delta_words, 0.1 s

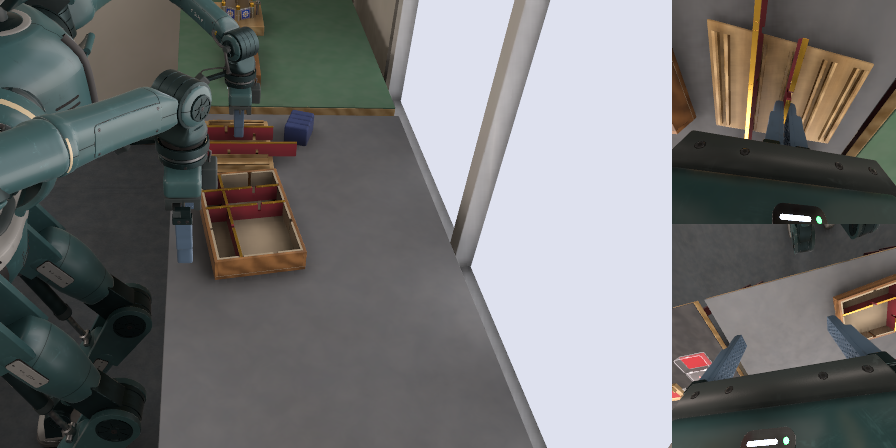R -150 668 793, 0 100 0, -14 0 99, 110. L -133 866 1376, 0 100 1, -15 -1 99, 4. Base. Camera 918, 6 63 78, 99 -10 0

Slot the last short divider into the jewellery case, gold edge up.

R right 0 L right 1 up 32 near 3 ccw 2 close 4 B500500500
